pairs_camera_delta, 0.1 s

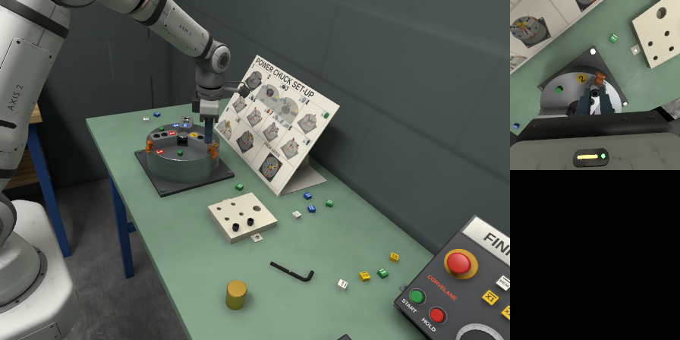R -129 -93 937, -12 80 58, 8 59 -80, 14. Base. Camera 1474, 12 -81 -58

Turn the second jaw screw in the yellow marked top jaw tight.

position x=+0 y=+1 z=-1 rotation rx=-1.0 ry=+6.9 rz=+4.9 grip=-14 | base forward=+0 left=+0 turn_left=+0.0
